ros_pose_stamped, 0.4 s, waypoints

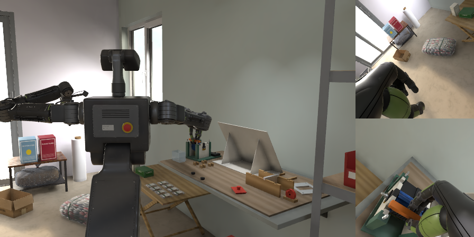R 632 -410 141, 1 -2 -100, 59 -81 2, 8, tips 15 33 124, 23 55 125, 6 57 126, -10 43 56, -22 42 51. L 330 329 309, 0 1 -100, -94 -34 -1, 9, tips 15 -29 124, 15 -64 125, 7 -44 74, -10 -40 66, -22 -39 60. Base. Camera -1374 -224 571, 99 -3 -14, -3 -100 0
right_pose: {position: {x: 0.6324, y: -0.4104, z: 0.1405}, orientation: {x: 0.951, y: 0.310, z: 0.002, w: 0.011}}
right_gripper: {position: 0.0075}
right_thumb: {thumb_x: 0.0148, thumb_y: 0.0334, thumb_z: 0.1244}
right_index: {index_x: 0.0234, index_y: 0.0553, index_z: 0.1252}
right_middle: {middle_x: 0.0061, middle_y: 0.0566, middle_z: 0.1259}
right_ring: {ring_x: -0.0098, ring_y: 0.0427, ring_z: 0.0558}
right_little: {little_x: -0.0220, little_y: 0.0417, little_z: 0.0506}
left_pose: {position: {x: 0.3302, y: 0.3286, z: 0.3087}, orientation: {x: -0.817, y: 0.576, z: 0.000, w: 0.003}}
left_gripper: {position: 0.0095}
left_thumb: {thumb_x: 0.0151, thumb_y: -0.0295, thumb_z: 0.1242}
left_index: {index_x: 0.0154, index_y: -0.0641, index_z: 0.1254}
left_middle: {middle_x: 0.0066, middle_y: -0.0439, middle_z: 0.0743}
left_ring: {ring_x: -0.0102, ring_y: -0.0400, ring_z: 0.0656}
left_little: {little_x: -0.0217, little_y: -0.0389, little_z: 0.0595}
base: {forward: 0.0000, left: 0.0000, turn_left: 0.000}

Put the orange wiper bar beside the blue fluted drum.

right_pose: {position: {x: 0.6325, y: -0.4105, z: 0.1364}, orientation: {x: 0.950, y: 0.311, z: 0.002, w: 0.011}}
right_gripper: {position: 0.0000}
right_thumb: {thumb_x: 0.0175, thumb_y: 0.0454, thumb_z: 0.1211}
right_index: {index_x: 0.0216, index_y: 0.0476, index_z: 0.1222}
right_middle: {middle_x: 0.0058, middle_y: 0.0526, middle_z: 0.1243}
right_ring: {ring_x: -0.0099, ring_y: 0.0429, ring_z: 0.0558}
right_little: {little_x: -0.0213, little_y: 0.0409, little_z: 0.0513}
left_pose: {position: {x: 0.3303, y: 0.3285, z: 0.3087}, orientation: {x: -0.817, y: 0.576, z: 0.000, w: 0.003}}
left_gripper: {position: 0.0092}
left_thumb: {thumb_x: 0.0150, thumb_y: -0.0297, thumb_z: 0.1241}
left_index: {index_x: 0.0154, index_y: -0.0638, index_z: 0.1253}
left_middle: {middle_x: 0.0066, middle_y: -0.0439, middle_z: 0.0744}
left_ring: {ring_x: -0.0102, ring_y: -0.0399, ring_z: 0.0657}
left_little: {little_x: -0.0217, little_y: -0.0397, little_z: 0.0587}
base: {forward: -0.0001, left: -0.0001, turn_left: 0.000}
